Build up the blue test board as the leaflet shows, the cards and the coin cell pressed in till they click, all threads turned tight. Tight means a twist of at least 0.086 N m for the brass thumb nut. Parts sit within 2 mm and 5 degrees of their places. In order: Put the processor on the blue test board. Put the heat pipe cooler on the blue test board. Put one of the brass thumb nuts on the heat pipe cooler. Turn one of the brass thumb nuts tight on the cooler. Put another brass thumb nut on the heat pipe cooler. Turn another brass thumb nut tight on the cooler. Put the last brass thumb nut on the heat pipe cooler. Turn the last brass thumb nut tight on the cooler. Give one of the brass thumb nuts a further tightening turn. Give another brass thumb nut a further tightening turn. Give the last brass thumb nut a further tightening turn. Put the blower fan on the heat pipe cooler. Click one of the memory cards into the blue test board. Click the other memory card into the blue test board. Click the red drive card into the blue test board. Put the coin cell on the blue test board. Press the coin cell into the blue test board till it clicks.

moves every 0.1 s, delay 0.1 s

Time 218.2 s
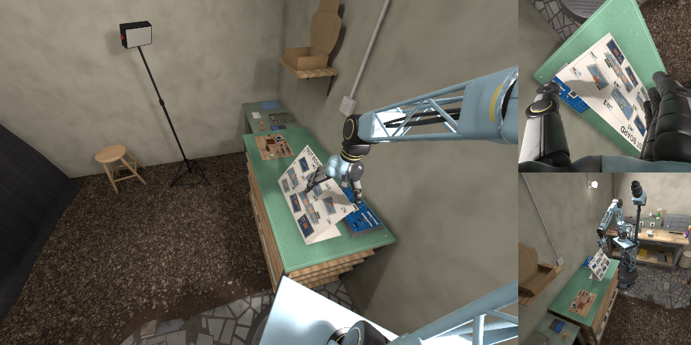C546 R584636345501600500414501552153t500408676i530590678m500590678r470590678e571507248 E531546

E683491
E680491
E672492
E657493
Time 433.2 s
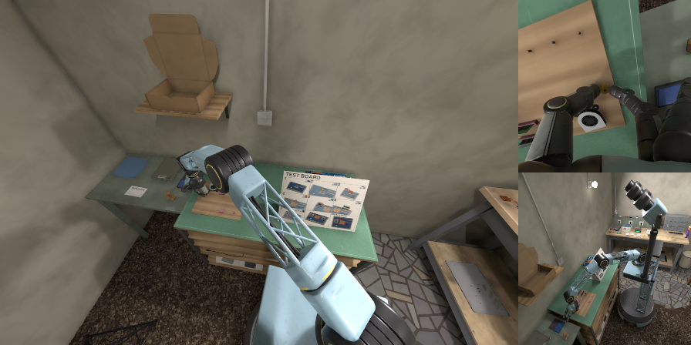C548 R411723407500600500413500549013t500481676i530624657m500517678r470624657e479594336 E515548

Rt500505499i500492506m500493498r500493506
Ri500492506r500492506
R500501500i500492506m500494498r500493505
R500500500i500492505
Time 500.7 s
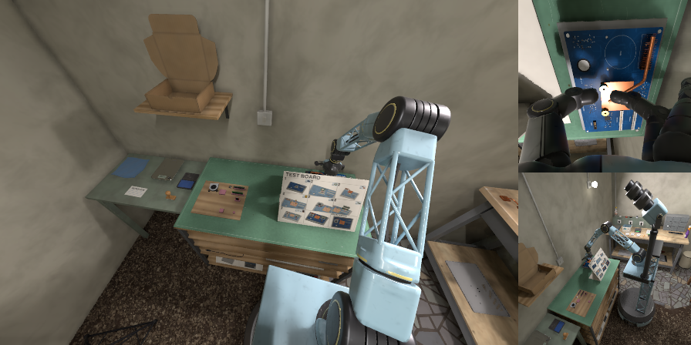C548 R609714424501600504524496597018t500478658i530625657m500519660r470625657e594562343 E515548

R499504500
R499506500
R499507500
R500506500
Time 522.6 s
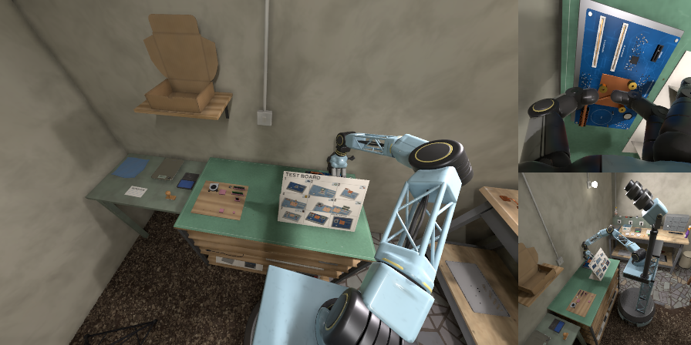C548 R621715435500600495503495400019t500478658i530625657m500520661r470625657e633592337 E515548

R500507501
R500506501
R500504500
R500502500
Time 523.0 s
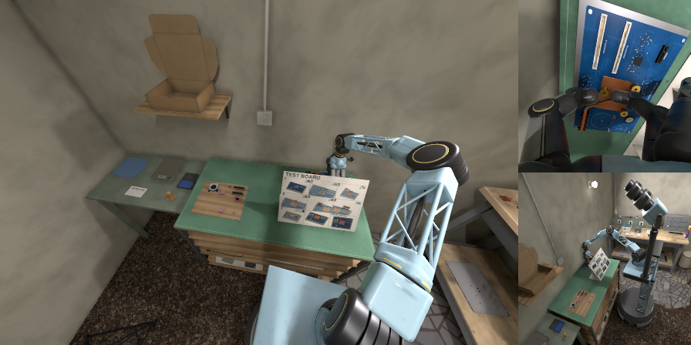C548 R621718435500600495503495400019t500478658i530625657m500520661r470625657e633594337 E515548

hold
Rt500502500m500498500
Rt500505500m500494500
hold
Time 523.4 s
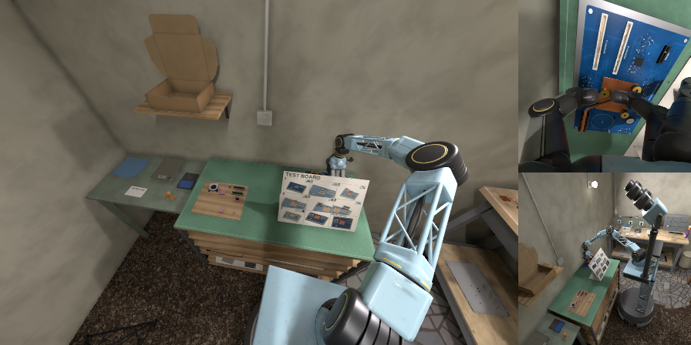C548 R621718435500600495503495400017t500479658i530625657m500519661r470625657e633595337 E515548

Rt500504500m500494500
Rt500504500m500499500
Rt500501498i500499500m500495497r500499501
Rt500501498i500497502m500494496r500496503
Rt500502498i500495504m500493497r500494505
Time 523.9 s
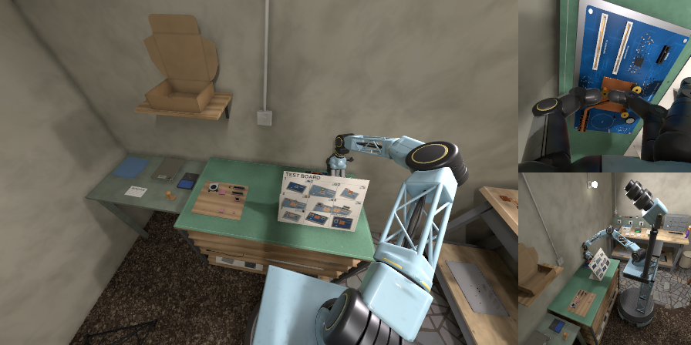C548 R621718435500600496503496400009t500483658i530624658m500515661r470625657e633595338 E515548

Rr500494505
Ri500496503
Ri500496503r500497502
hold
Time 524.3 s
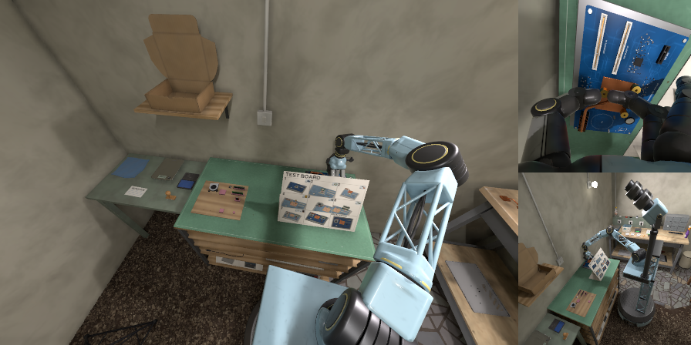C548 R621718435500600495503495400009t500482658i530618662m500514660r470618663e633595338 E515548

Rr500499501
hold
R500501500500502500500
R500501500500505500500
R500501500500508500500
R500501500500512500500e500500500
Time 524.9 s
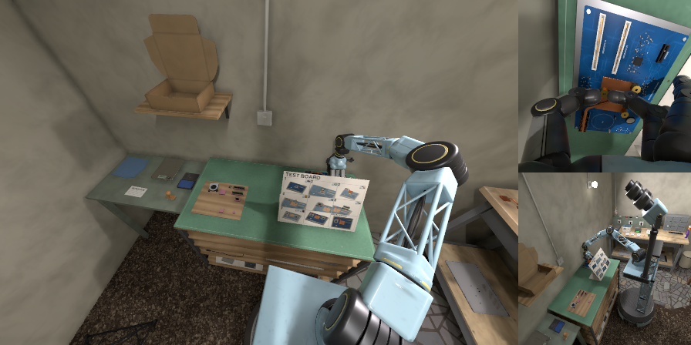C548 R621718435500600496500496400009t500482658i530616663m500514660r470616664e633594338 E515548

R499501500500517500500
R499501501500523500500
R499501501500528499500
R499501501500531500500
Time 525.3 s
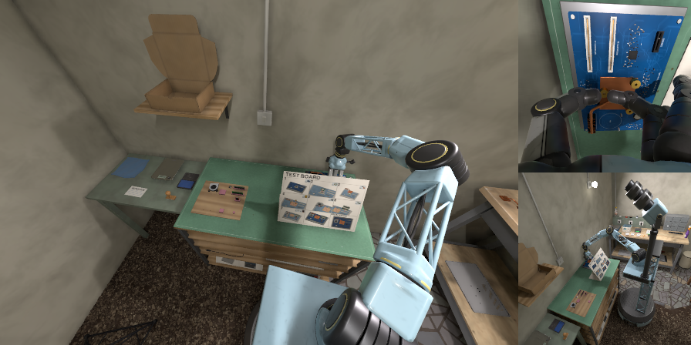C548 R621718435499600496477496403009t500482658i530616663m500514660r470616664e632593338 E515548

R499501501500532500500
R500501501499532500500
R500501501499530500500e495496502
R500501501500527500500
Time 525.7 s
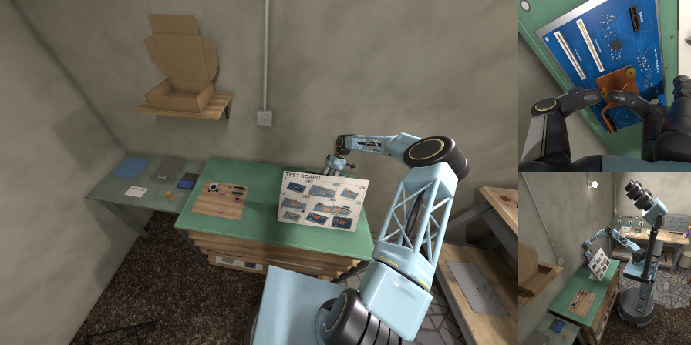C548 R621718435497600497439496421009t500482658i530616663m500514660r470616664e629590339 E515548

R500501500500520500500
R500500500500511500500t500504498i500498502m500493497r500498501
Ri500497503m500493497r500497502
R500501500t500505497i500496503m500492496r500497502
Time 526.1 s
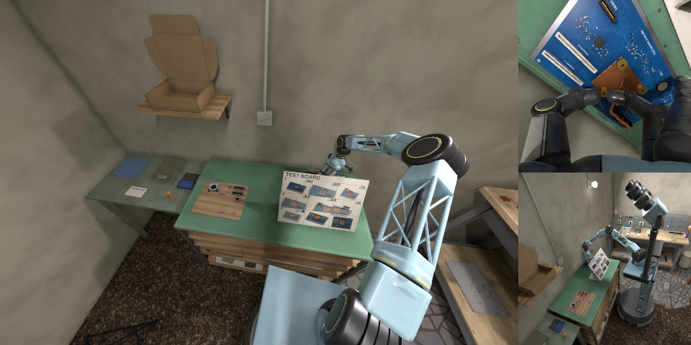C548 R621718435496600497419496442008t500482658i530616664m500514660r470616664e628589339 E515548

Rm500491496r500497502
Rt500506497i500497502r500497502
Ri500497502m500490495r500497502
Rt500507496i500497502m500489494r500497502
hold
Rt500508496i500497502m500487494r500497502
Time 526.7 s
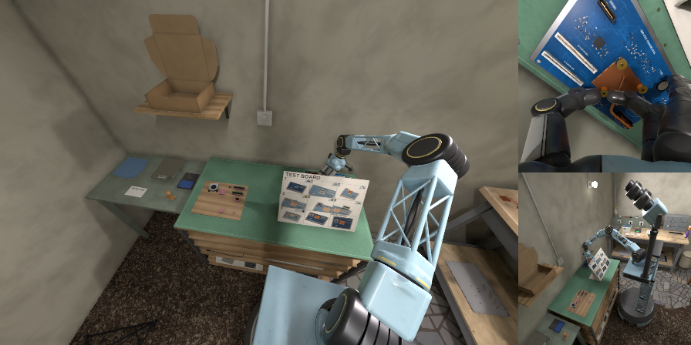C548 R621718435496600498419496442008t500483658i530609669m500514660r470609669e628589339 E515548

Rt500508495i500497502m500487493r500496502
R500501500500502500500
R500501500500511500500t500509495i500497502m500485492r500497502
R500500500500521500500t500510495i500497502r500497502
R500500500499527500500t500510494i500497501m500484491r500497502
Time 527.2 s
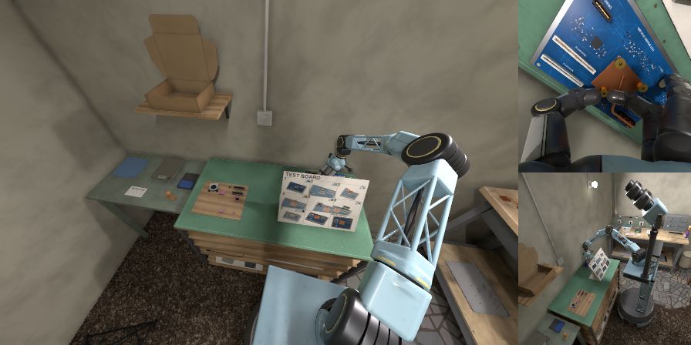C548 R621718436496600498414496450008t500483658i530606671m500514660r470605671e628588339 E515548

R500500500499525500500
R500500500500516500500t500511493i500497501m500482490r500497502
Ri500497502r500496502
Rt500512493i500496502m500481489r500496502
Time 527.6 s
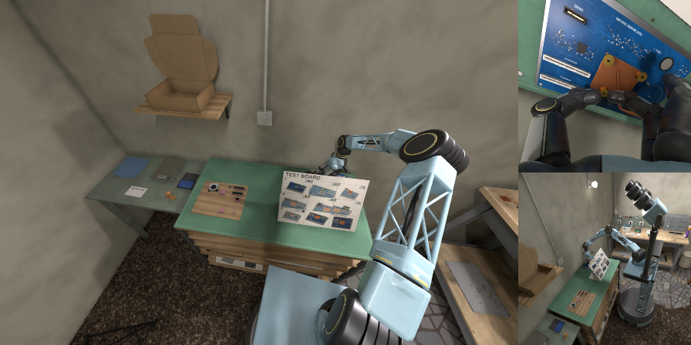C548 R621718435496600499403496476008t500483658i530602672m500514660r470602673e625586340 E515548

hold
Rt500513492i500496502m500480488r500497501
R500501500500501500500
Ri500497502r500497501
hold
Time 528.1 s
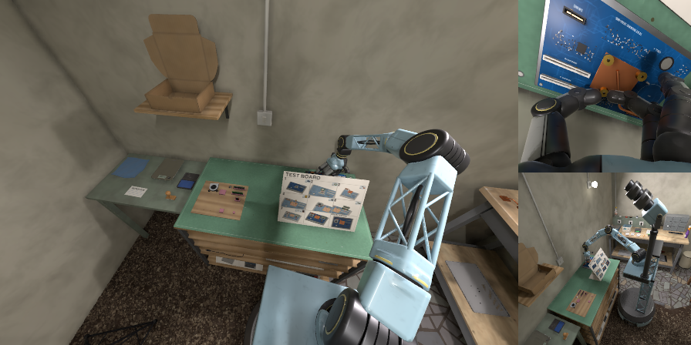C548 R621718436496600499403496476008t500483658i530597675m500514660r470597675e625586340 E515548

hold
Rt500507496m500489494
Rt500499500i500501499m500499500r500501500
Rm500501500
Rt500499500
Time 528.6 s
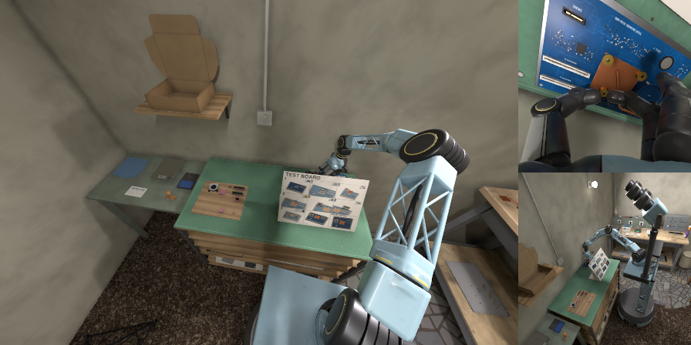C548 R621718436496600499403496477008t500482658i530596676m500514660r470597675e625586340 E515548

Rt500499500m500502500
R500500500t500498500m500502500
Rt500495500i500502499m500506500r500501499
Rt500496500i500513493r500514492
Rt500498500i500520488m500503500r500517490
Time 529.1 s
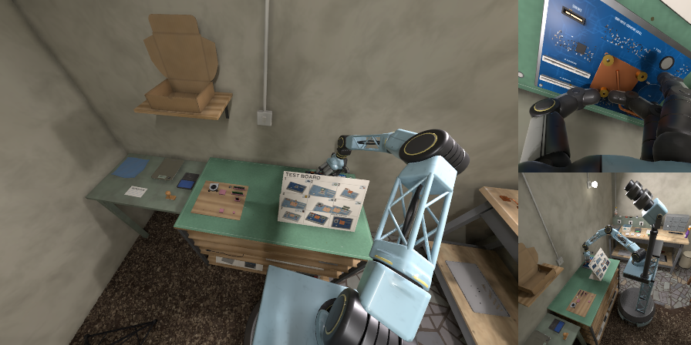C548 R621718435496600499403496477013t500480658i530597675m500517660r470597675e625586340 E515548

Ri500519488r500516490
R500498500i500513490r500513491
R500494500i500509493r500510492
R500492500500494500500i500506495r500508494
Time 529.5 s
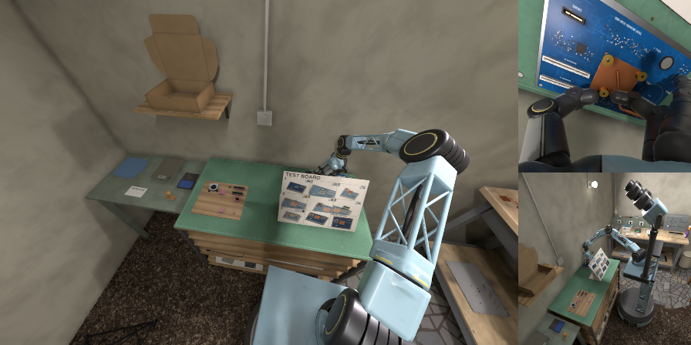C548 R621718435496600499403496477019t500478658i530618662m500520660r470616664e625586340 E515548

R500493500500483500500
R500496500500471500500r500502498e510508496
R500498499500461500500i500501499
R500500499500456500500r500501499
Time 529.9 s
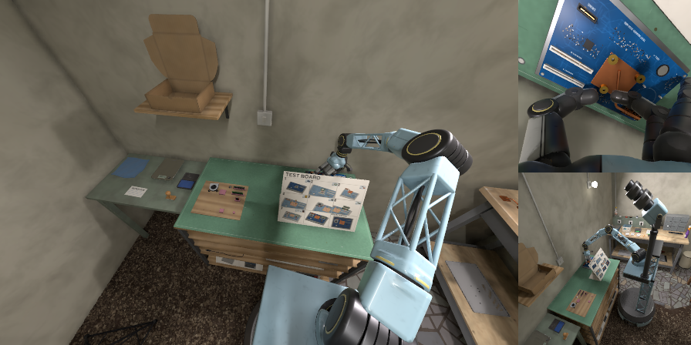C548 R621715436496600498410496457019t500478658i530624657m500520660r470624657e627586339 E515548

R501500500500454500500r500503497
R500500500500454500500r500503497
R501500500501454500500r500504496
R501500500501458500500r500503497
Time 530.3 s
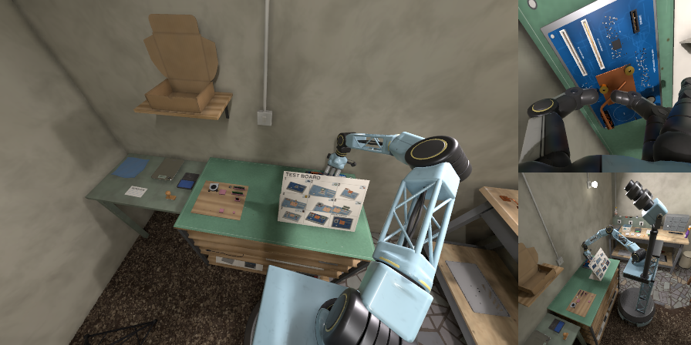C548 R621715435498600496453495412019t500478658i530625657m500520660r470621660e631590338 E515548

R500500500500466500500
R499500500500477500500
Rr500503497
hold
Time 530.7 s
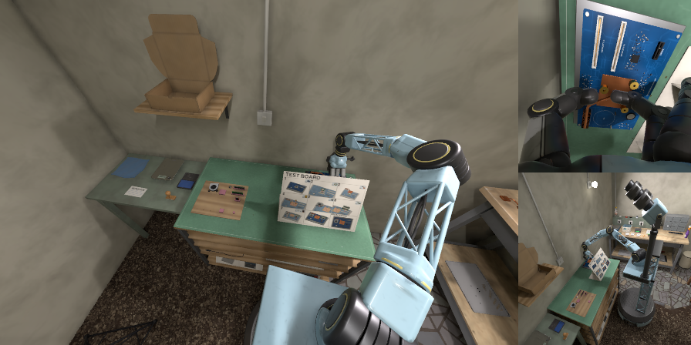C548 R621715435500600495501495400019t500478658i530625657m500520660r470620661e633593337 E515548

Rr500503497
R500500500500500500500r500503497
Rr500506494
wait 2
R500502500
R500505500
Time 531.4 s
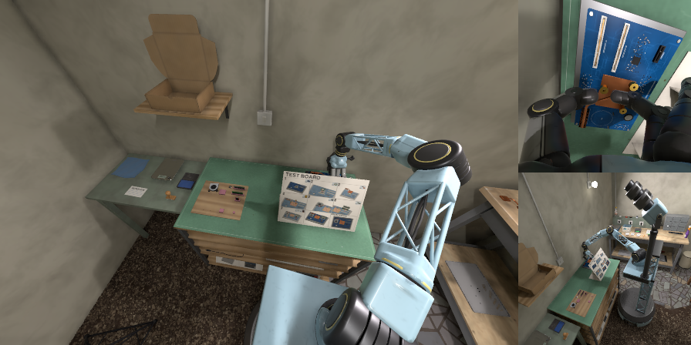C548 R621715435500600496503496400019t500478658i530625657m500520660r470619662e633593337 E515548

R500506500
R500505500
R500504500
R500504500e503506500
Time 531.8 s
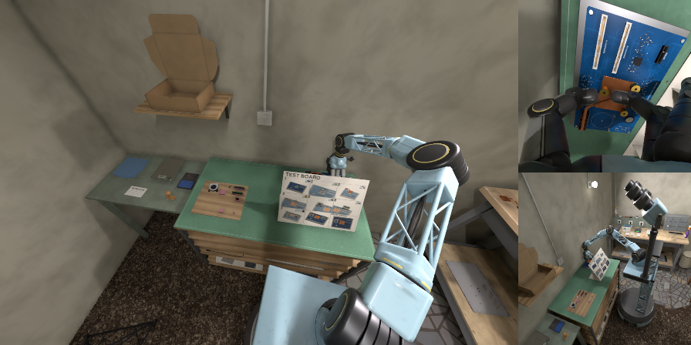C548 R621717435500600496503496400019t500478658i530625657m500520660r470619662e633594337 E515548

Re503504499
hold
hold
Rt500502500m500498500
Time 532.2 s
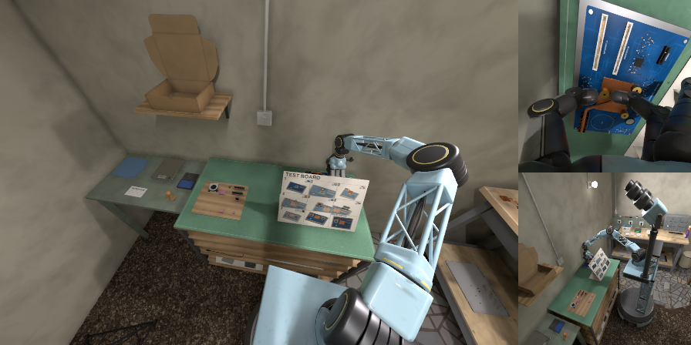C548 R621718435500600496503496400019t500478658i530625657m500520660r470619662e633595337 E515548

Rt500505500m500495500
Rm500495500
Rt500504500m500495500
Rt500504500m500495500
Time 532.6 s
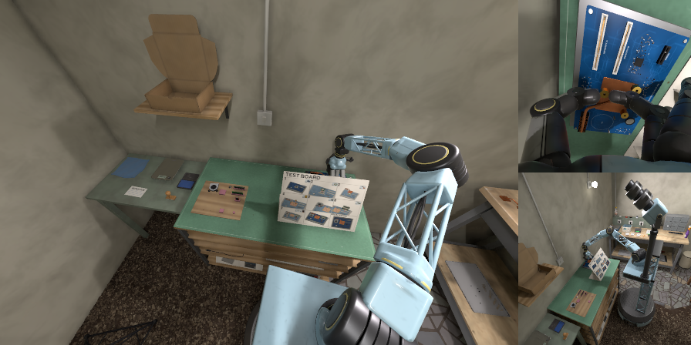C548 R621718435500600496503496400011t500481658i530625657m500516660r470619662e633595337 E515548

Rt500499500m500499499
Rt500501498i500498502m500495496r500504496
Ri500495504r500503497
Rt500503499i500494505m500494498r500502498
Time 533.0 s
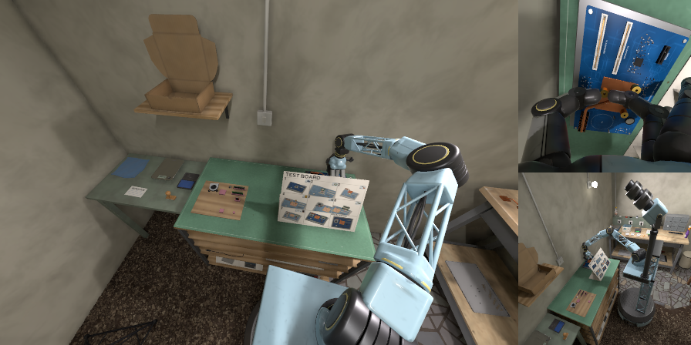C548 R621718435500600496503496400009t500482658i530624657m500515660r470619662e634595337 E515548

Rt500503499i500495505
Ri500496504r500503498
Rt500504498i500495504m500493497r500503498
Ri500499501r500502498
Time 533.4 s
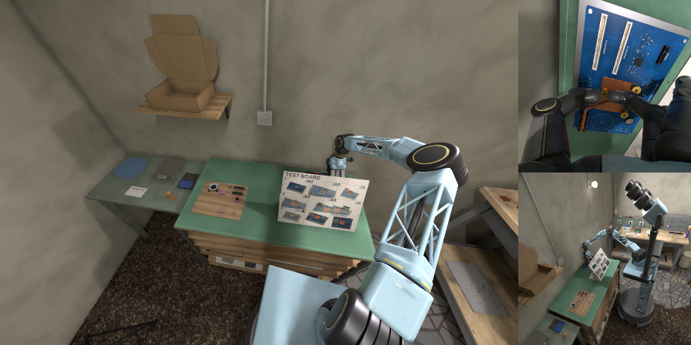C548 R621718435500600496503496400009t500482658i530619662m500514660r470617664e634595337 E515548

hold
Ri500500499m500492497
R500500500t500505497i500500499m500491496r500502499
Ri500499501
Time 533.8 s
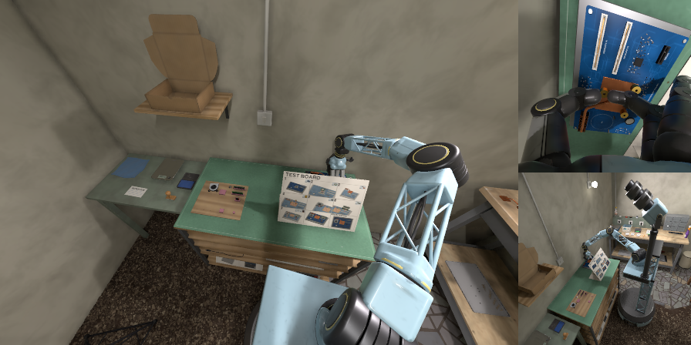C548 R621718435500600496503496400009t500483658i530617664m500514660r470615666e634595337 E515548

Rt500506497i500495504m500490495r500502498
hold
Rt500507496i500498501m500488494r500497502
R500500500500502500500i500499501m500487494r500494504
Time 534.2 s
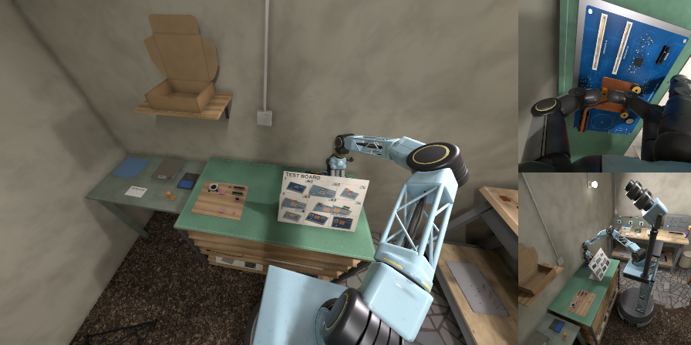C548 R621718435500600496503496400009t500483658i530612667m500514660r470616664e633595337 E515548

R500500500500505500500t500508495i500498501m500487493r500493505
R500500500500508500500m500486492r500494504
R500500500500512500500t500509495i500499501m500485492r500495503
R500500500500517500500i500496502r500496502
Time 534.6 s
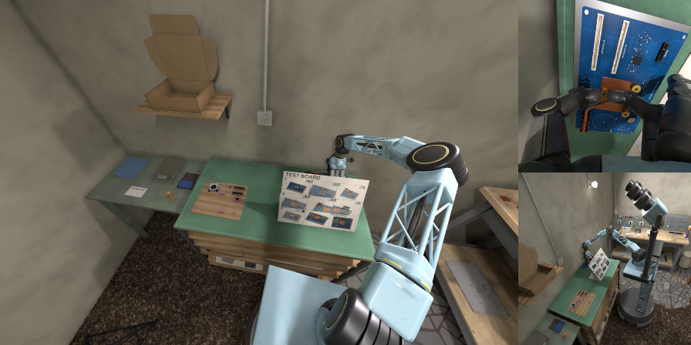C548 R621718435500600496497496400009t500483658i530610669m500514660r470610669e633595337 E515548

R499500500500523500500t500510494i500497502m500484491r500496502
R499501501500528500500i500499501m500483491r500496502
R499500501500531500500i500497502m500483490r500496502
R500500501499532500500t500511494i500499501m500482490r500496502
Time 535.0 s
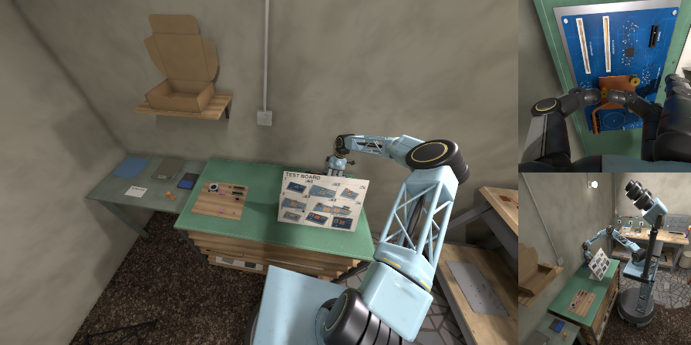C548 R621718435498600496462496407008t500483658i530609670m500514660r470604672e631592338 E515548

R500501501499532500500t500512493i500501499m500482489r500496502
R500501501500530500500i500501499m500481489
R500501501500527500500i500501499m500480488r500497502e497496500
R500501501500520500500
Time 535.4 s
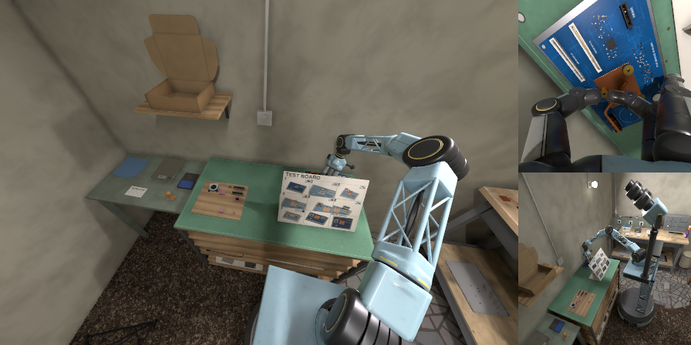C548 R621718435497600497431496428008t500483658i530605672m500514660r470600674e629590339 E515548

Rt500513492i500505497m500479487r500497502
R500501501500503500500
Rr500497501
hold
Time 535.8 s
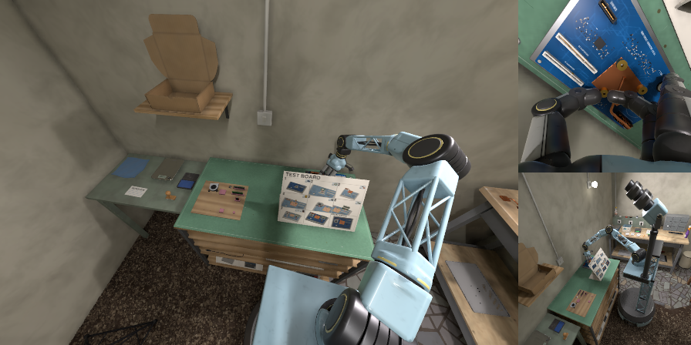C548 R621718435496600498419496441008t500483658i530607671m500514660r470597676e629589339 E515548

hold
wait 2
R500501501500511500500
R499501501500522500500
R499501501499528500500
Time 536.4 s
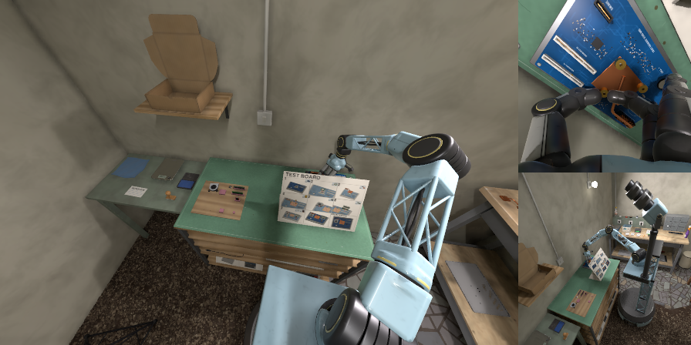C548 R621718435496600498414496449008t500483658i530608670m500514660r470595676e628589339 E515548

R500501500499526500500
R500501500500517500500
hold
hold
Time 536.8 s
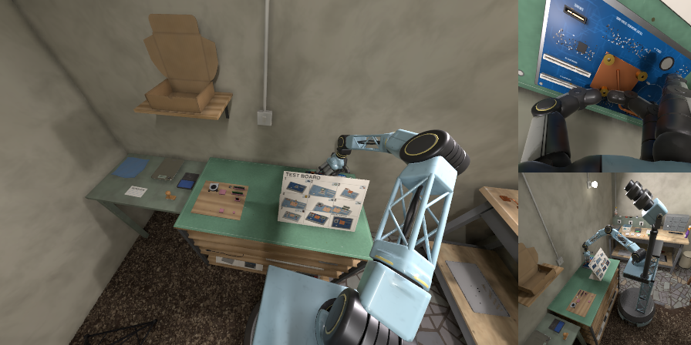C548 R621718436496600499403496476008t500483658i530608670m500514661r470595676e626586340 E515548

hold
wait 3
Rt500507496m500489494
Rt500501500m500499500
Rt500499500m500501500
